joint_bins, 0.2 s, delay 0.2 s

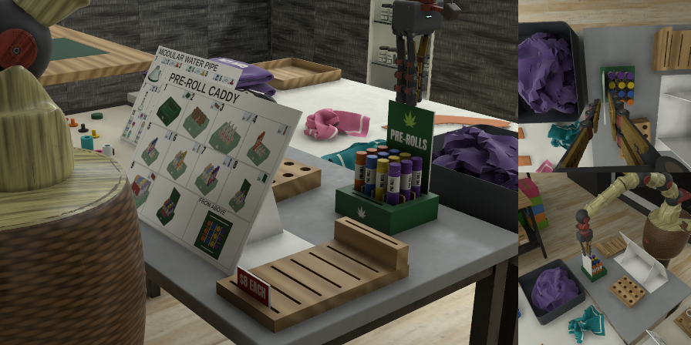R joints -9 46 13 56 0 66 -94, 796 129 244, 0 0 -100, -97 -23 0, 16. Torso joints 330. Base. Camera -61 -1024 598, 39 85 -35, 91 -42 0

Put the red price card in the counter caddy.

132 105 140 155 128 112 124 40 128 128 128 128
